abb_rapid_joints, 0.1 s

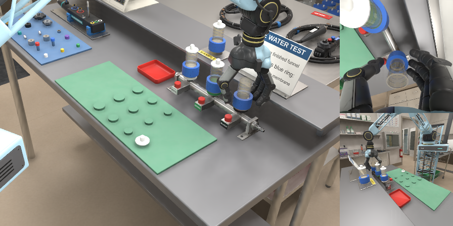R joints 22 53 -13 78 13 51 13, 751 -402 961, -1 1 -100, 61 -79 -1, 64, tips 0 -45 176, 30 42 178, 0 43 178, -30 42 178. Torso joints 596. Camera -231 -595 1626, 73 32 -60, 42 -91 4
MoveAbsJ [22.4,53.4,-13.0,77.7,13.5,51.0,13.5], vmax, fine, tool0;
g_MoveTo 64.3;
Set_thumb [0.0,-44.8,176.0];
Set_index [30.3,42.0,177.9];
Set_middle [0.0,42.9,178.2];
Set_ring [-30.3,42.2,178.1];
Set_torso [595.7];

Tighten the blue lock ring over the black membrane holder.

MoveAbsJ [25.9,52.9,-7.1,77.8,7.0,50.3,-8.3], vmax, fine, tool0;
g_MoveTo 63.8;
Set_thumb [0.0,-44.4,176.0];
Set_index [30.3,41.8,177.8];
Set_middle [0.0,43.1,178.1];
Set_ring [-30.3,41.8,177.5];
